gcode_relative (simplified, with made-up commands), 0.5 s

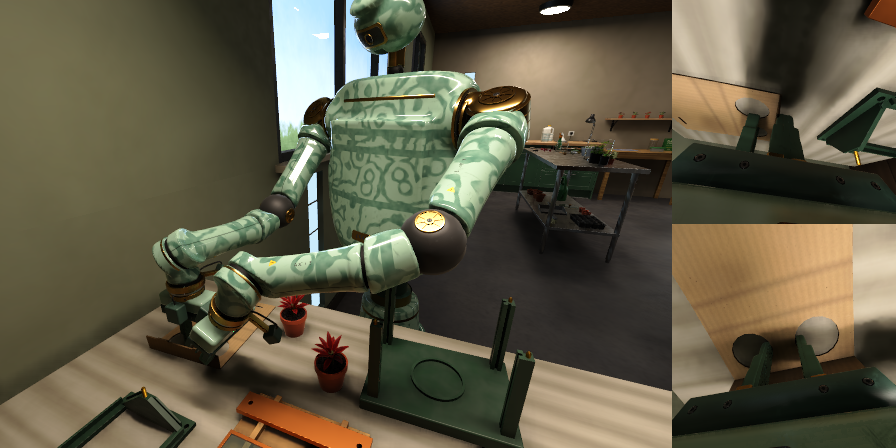R 526 -125 12, -1 -1 -100, -42 91 -1, 34. L 538 -35 40, 22 -45 -86, 91 42 1, 0. Base. Camera 682 460 461, -66 -68 -33, -71 70 0

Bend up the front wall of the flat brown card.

T1 G91 G1 X0.1 Y-0.1 Z1.7 A0.0 B0.0 C0.0 S21.2
T2 G91 G1 X31.7 Y14.6 Z-4.5 A0.0 B0.0 C0.0 S0.7
